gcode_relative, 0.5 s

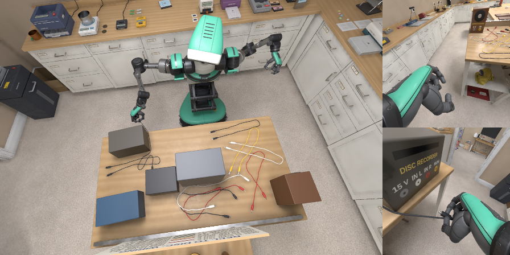R 461 -529 -5, 35 9 -93, 22 -98 -2, 0, tips 16 36 105, 19 56 108, 7 45 62, -10 43 56, -22 42 51. L 255 452 131, 26 -39 -88, -82 -57 1, 17, tips 17 -24 107, 17 -69 108, 6 -43 74, -10 -40 66, -21 -40 59. Base. Camera 1086 -149 1110, -43 0 -90, 10 99 -5

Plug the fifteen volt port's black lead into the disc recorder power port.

T1 G91 G1 X1.6 Y6.4 Z0.2
T2 G91 G1 X0.0 Y0.0 Z0.0 A0.0 B0.0 C0.0 S17.5
M100 (base) -1.0 -5.2 0.0
